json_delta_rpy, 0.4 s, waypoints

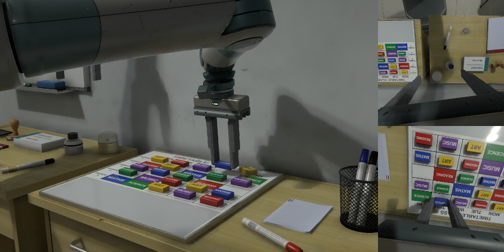R 716 -355 795, 10 -1 -99, 14 99 0, 43. L 723 106 993, 0 0 -100, 0 100 0, 128. Base. Camera -201 -762 1107, 86 47 -22, 48 -88 -3

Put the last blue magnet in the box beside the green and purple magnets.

{"right": {"position": {"x": -0.5, "y": -1.7, "z": -0.4}, "rotation": {"roll": -0.2, "pitch": 0.2, "yaw": 0.0}, "grip": 0.32}, "left": {"position": {"x": 0.0, "y": 0.4, "z": -0.2}}, "base": {"forward": 0.1, "left": 0.0, "turn_left": 0.0}}
